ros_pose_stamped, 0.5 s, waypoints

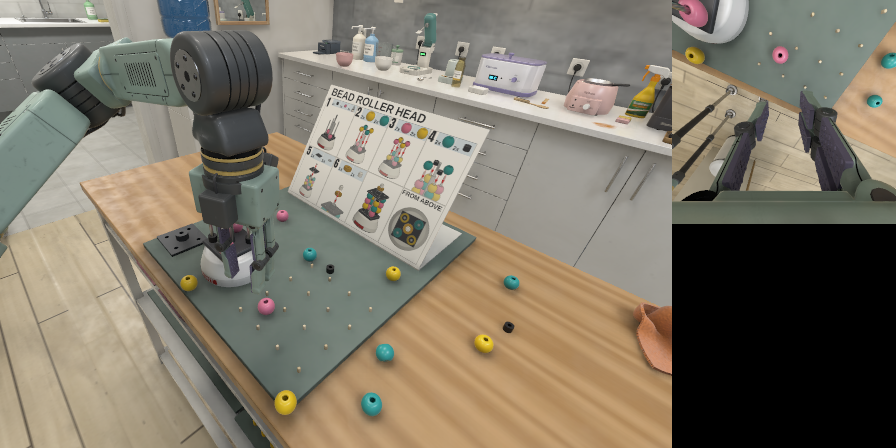R 516 -230 158, 0 0 -100, 29 -96 0, 35. Base. Camera 300 -506 470, 69 44 -57, 57 -82 6
pose: {position: {x: 0.5162, y: -0.2305, z: 0.1580}, orientation: {x: -0.989, y: -0.145, z: 0.000, w: 0.002}}
gripper: {position: 0.0354}
base: {forward: 0.0000, left: 0.0000, turn_left: 0.000}

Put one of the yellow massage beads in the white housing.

pose: {position: {x: 0.4616, y: -0.3428, z: 0.0743}, orientation: {x: -1.000, y: -0.016, z: 0.002, w: -0.001}}
